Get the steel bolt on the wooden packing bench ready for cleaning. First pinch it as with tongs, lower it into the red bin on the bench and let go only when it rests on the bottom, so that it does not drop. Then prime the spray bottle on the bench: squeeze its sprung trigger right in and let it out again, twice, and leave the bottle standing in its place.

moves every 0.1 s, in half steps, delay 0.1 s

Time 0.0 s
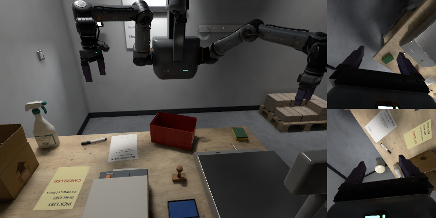C529 R421569448501600499472499404094e472504503 L661593433500600499418499443094e618523505

hold
B500500496
B499500485
B498500470
B497500456
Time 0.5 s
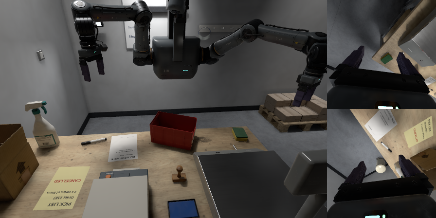C529 R417569451501600499469499405094e471504504 L657593429500600499416499445094e617523503

B496500445
B496500437
B495501432
B495501430
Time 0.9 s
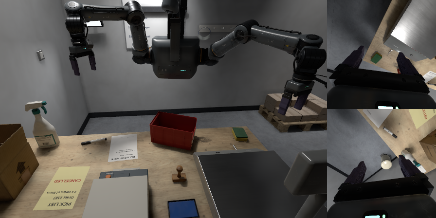C529 R397569473500600499453499412094e460504515 L629593409500600499408499461094e604523490

B495500432
B496500436
B497501444
B497501456
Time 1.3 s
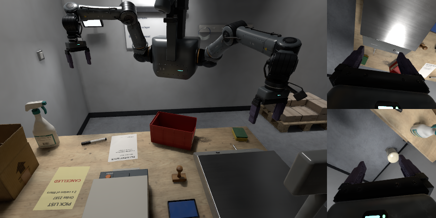C529 R380569503500600498436499424094e450504531 L593593392500600499402499481094e585523477

B498500470
B499500484
hold
hold
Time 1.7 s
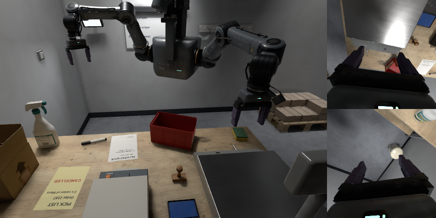C529 R375569515500600498430499429094e446504539 L579593388500600499401499489094e575523471

hold
hold
hold
hold
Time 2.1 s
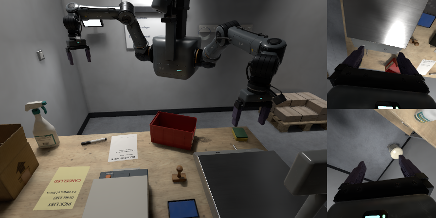C529 R375569515500600499430499429094e446504539 L579593388499600499401499488094e575523472

L506524518494500500460
L513548536486502498460
L519562549479502498460
L521568554475500498500
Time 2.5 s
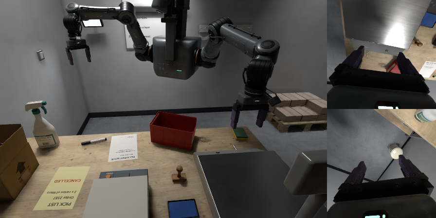C529 R375569515500600499430499429094e446504539 L581600393500600492401499490094e566520474

L524570558476500496500
L526572558476500496460e430504523
L526574558476500496470e447508517
L525574560476502496500
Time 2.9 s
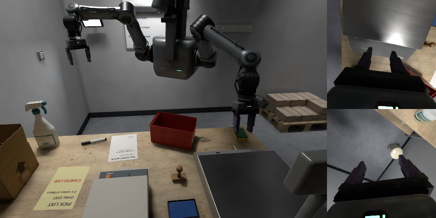C529 R375569515500600499430499429094e446504539 L587618407502595470401499490037e544519481

L523574559476502496500
L523572559474500496500
L523572559473500497500
L523574559475502498500e512534470
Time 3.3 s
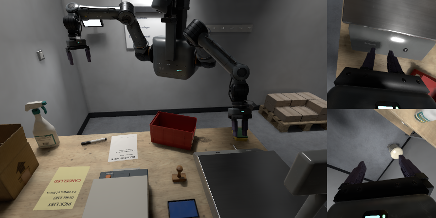C529 R375569515500600499430499429094e446504539 L592635421504587452400500491036e539525480

L523570555477500497500
L520562550477500497500
L515548541481502499500
L512532529487500499500
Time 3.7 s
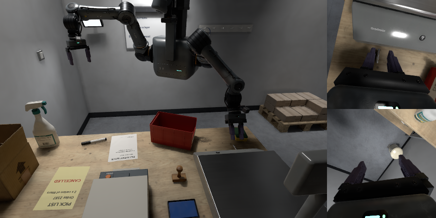C529 R375569515500600499430499429094e446504539 L597647431505579439400500492036e542533473

L505516513494500500500
L501506503
hold
hold
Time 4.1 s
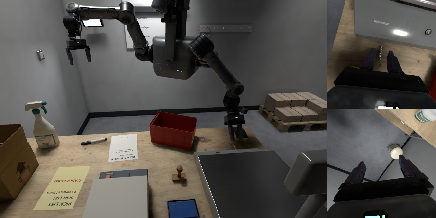C529 R375569515500600499430499429094e446504539 L598651434505577436400500492036e546537470

L500518489
L500538480e488542488
L501544477500498500500e474560489
L500540478e468562493
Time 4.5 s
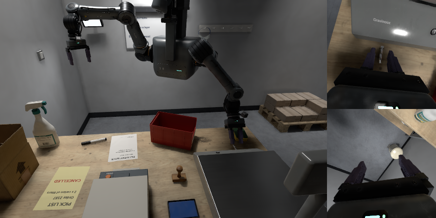C529 R375569515500600499430499429094e446504539 L598656431505577436400500492036e545542468

L500528485e475546498
L499518491e483534499
Le491518501
L500502500500500500500
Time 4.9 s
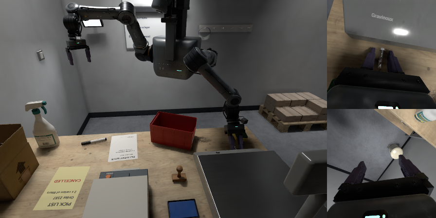C529 R375569515500600499430499429094e446504539 L598662428506577436400500491036e539553467

hold
hold
L500498500500500500464
hold
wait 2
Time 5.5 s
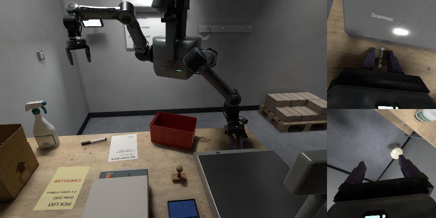C529 R375569515500600499430499429094e446504539 L598662428506577436400500491036e539553467

hold
hold
L499496502
L496474509500502500500
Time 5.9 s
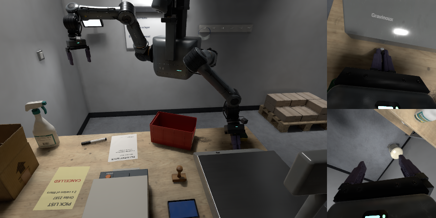C529 R375569515500600499430499429094e446504539 L598662428506577436400500491008e539553467

L490452518500506500500
L476448520500514500500
L462456519500522500500
L451466514500530500500
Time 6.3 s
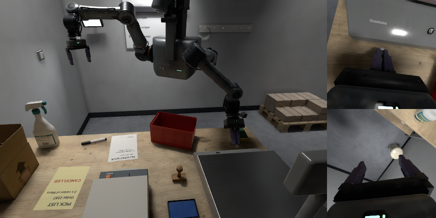C529 R375569515500600499430499429094e446504539 L594652432501577436400500499008e538545470

L443476513499536502500
L441482512501538503500e523480497
L441484512502538501500e520478500
L438482513500538500500e514478504
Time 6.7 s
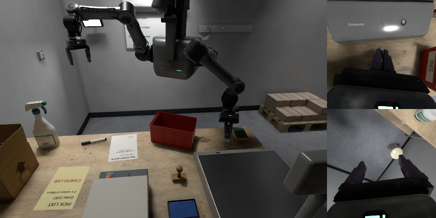C529 R375569515500600499430499429094e446504539 L582647435484577438403500525008e540540471

L440482514499538502500e523468503
L442482515499538502500e530458506
L442482515500538500500e520462510
L439482516502538501500e518460514
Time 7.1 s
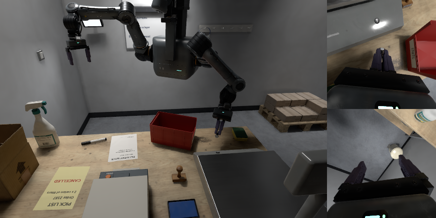C529 R375569515500600499430499429094e446504539 L570643438469576444413500549008e544535472

L439480516502538501500e513462516
L444480516500538500500
L442482515500538500500
L442482515500538500500e504472517
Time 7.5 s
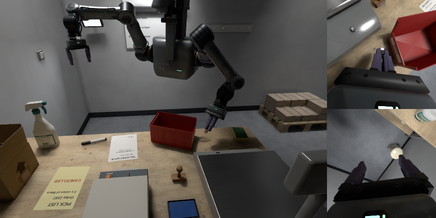C529 R375569515500600499430499429094e446504539 L555638442452577457433500575008e544527476

L443482517499538502500e510466517
L446480516502536501500e492480518
L443482517502536501500
L443482517500538500500
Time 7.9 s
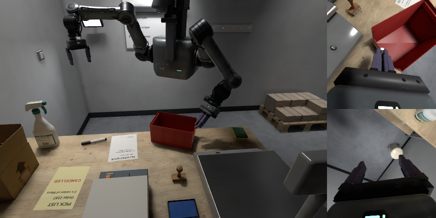C529 R375569515500600499430499429094e446504539 L543634445442577473457500590008e542522480

L445482518500538500500e490484518
L446480516499536502500e506476518
L447480517499536502500e496484516
L447482519500538500500e482494516
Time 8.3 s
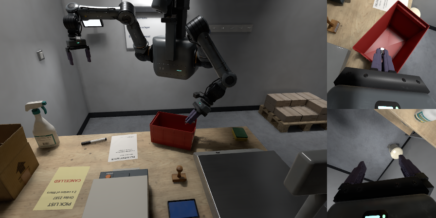C529 R375569515500600499430499429094e446504539 L530630449436576490485500599008e540518484

L445482518500538500500e488490514
L447480517502536501500e490492513
L450482516500536500500e482500512
L454498516500532500500e472516506
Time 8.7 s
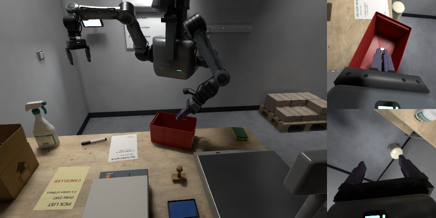C529 R375569515500600499430499429094e446504539 L518626453436577509514500599008e537517487

L462518512500526500500e467532495
L475548509500518500500e472548480
L487566505499508502500e478558469
L497564503e486554472
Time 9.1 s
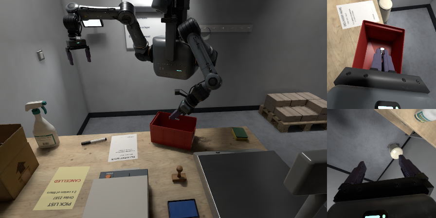C529 R375569515500600499430499429094e446504539 L511631455439577520530500595008e532523486

L500550500500500500500e491540481
L500528500
hold
hold
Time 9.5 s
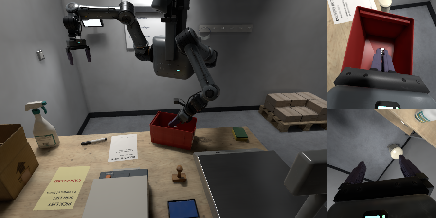C529 R375569515500600499430499429094e446504539 L511642456439576521532500595008e529532481

hold
L501522498
L499546497
L497560501500498500500e491554481
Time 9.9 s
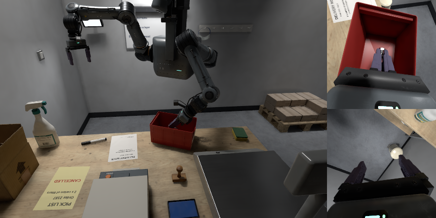C529 R375569515500600499430499429094e446504539 L510647456439576521532500595008e529536479

L498564499e487556484
L497556501500498500500e493548486
L498542499
L500528500
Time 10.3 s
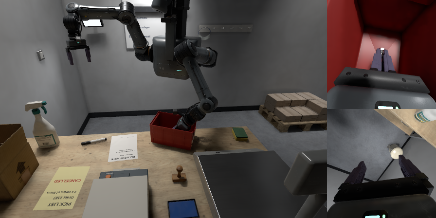C529 R375569515500600499430499429094e446504539 L510658456438576520530500595008e528545476

L500514500
hold
L501504498
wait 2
L500504500498500499526
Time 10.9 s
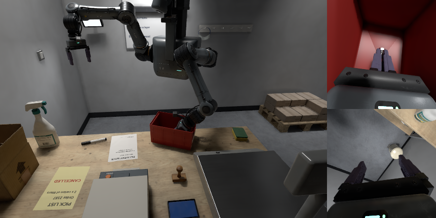C529 R375569515500600499430499429094e446504539 L510661456438576520530500595008e528548475

hold
hold
hold
L500500500
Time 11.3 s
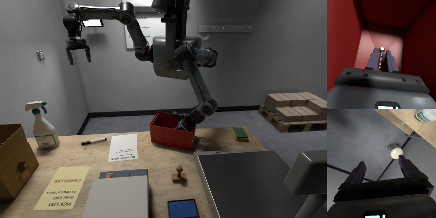C529 R375569515500600499430499429094e446504539 L510661456438576519530500595035e528549475

hold
R495506491496502498500 L500484500
R487520475488508493500e473494517 L500460500
R478530460480512490500e456488532 L501438498e501448518
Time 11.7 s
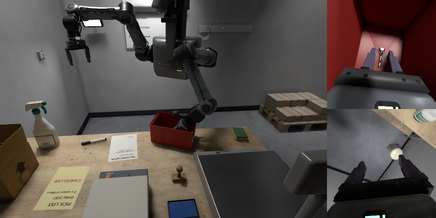C529 R374571512502600494428498431094e443503540 L510657456439576519530500595034e527545477

R473536450477514488500e447492534 L500422500e505434524
R472540443475516487500e440504525 L500412500e510428528
R468542441473516487500 L500410500e515426532
R468542441470516488500 L500408500e516430535
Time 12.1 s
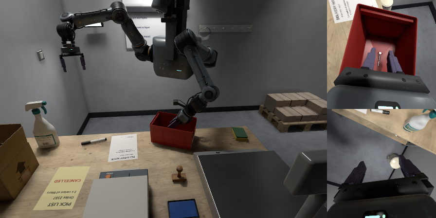C529 R367580500510596476420494441094e430504546 L510638455438577519530500595034e529530483

R467542443470518488500 L500408500e517434537
R467542443471518486500 L500412500e519438538
R466542440471518486500e442540500 L500418500e520446536
R466540442473518487500 L500432500
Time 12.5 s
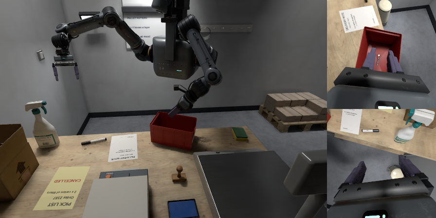C529 R361588489515589456413491452094e420509548 L510621456438577519530500595034e532518490

R467540443473516487500 L500450500
R466540442470516488500 L500470500e510482513
R466540442470518488500e453556493 Le509490504
R466540442471518486500e459564485 L500498500
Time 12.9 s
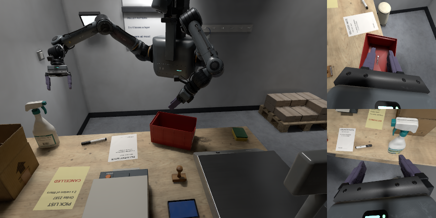C529 R353597476517576437407492465094e408519548 L510611456439577519530500595034e534511495

R466540442471518486500e461570484
R464538446473516487500e466576484
R467538449475516487500e471578481
R473530456476514490500e480566485
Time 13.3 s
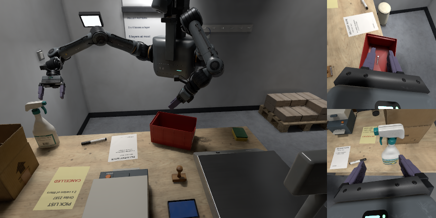C529 R345607462515558420402498480094e397539544 L510611456438576519530500595034e535511495

R479522467482510492500e489552489
R489514480489506495500e493534491
R495506491
hold
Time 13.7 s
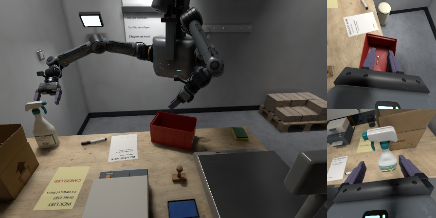C529 R342610458513550414401500485094e395547542 L510611456439576519530500595034e535511495

hold
hold
R498506480
R494512456e495550485
R498516447e494562484
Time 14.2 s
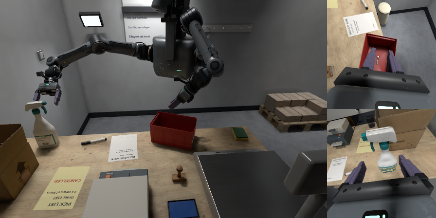C529 R341610456512550414401500486094e395548542 L510611456438576519530500595034e535511495

R503516447500498500500e494564493
R504514454e493558497 L500500500
R507512457e491558501
R506512466
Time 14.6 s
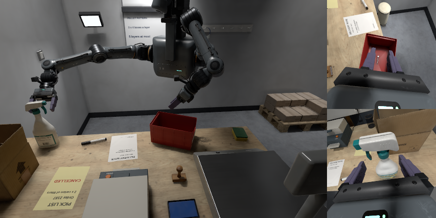C529 R342614445513550415401500484094e394562540 L510611456438576519530500595034e535511495

R506508476
R501502487
hold
hold
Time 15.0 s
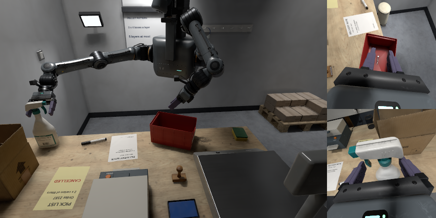C529 R343616439513550415401500485094e392572542 L510611456438576519530500595034e535511495

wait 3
R500500500500500500460
R500500500500500500460
R500500500500500500460
hold
hold
R500500500500500500460
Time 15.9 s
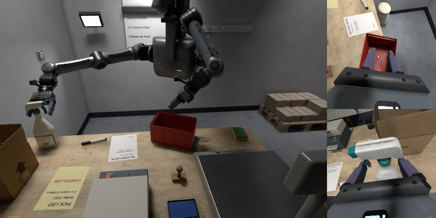C529 R343616439513550414401500485074e392572542 L510611455438576519530500595034e535511495

hold
hold
hold
hold
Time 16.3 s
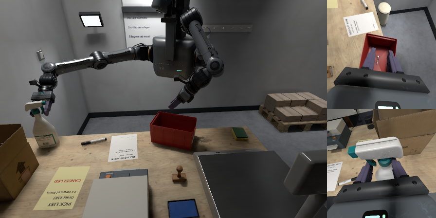C529 R342616439513550414401499485052e392572542 L510611456438576519530500595034e535511495

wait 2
R502500501499500497529
hold
R502500501501500498500
hold
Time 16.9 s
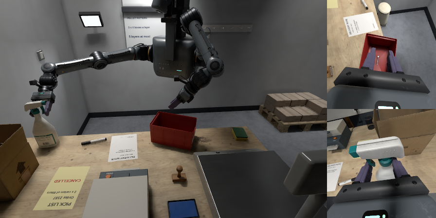C529 R343616439513550414401500485073e392572542 L510611455438576519530500595034e535511495

hold
hold
R500500500
hold
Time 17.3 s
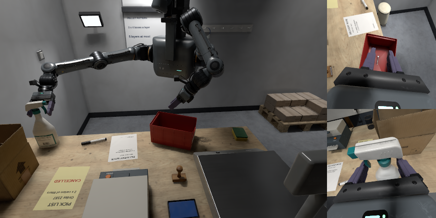C529 R343616439513550414401500485081e392572542 L510611455438576519530500595034e535511495

hold
hold
R500500500
R500500500500500500460
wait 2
